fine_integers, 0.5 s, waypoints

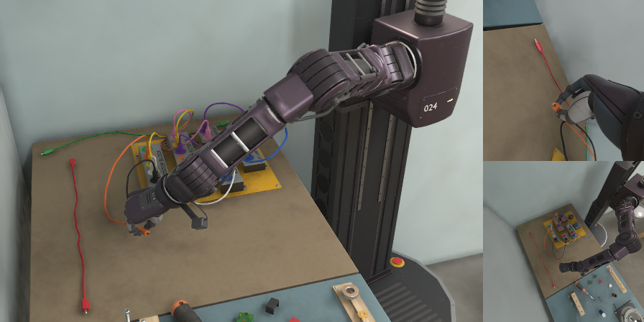R 55 -720 76, -46 9 -89, -27 -96 4, 0, tips 9 30 104, 19 47 105, 6 38 53, -8 36 47, -18 35 43. Base. Camera 942 -1022 829, -72 43 -55, 52 86 -1
5489,-72050,7606,-29991,4260,7473,0,934,3026,10371,1918,4662,10479,584,3784,5308,-811,3592,4675,-1821,3518,4282,0,0,0

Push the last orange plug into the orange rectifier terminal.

8549,-60153,7961,-30169,2987,7605,0,1468,5385,9313,1818,2562,9379,583,3786,5300,-816,3605,4644,-1792,3521,4285,-5,1,0
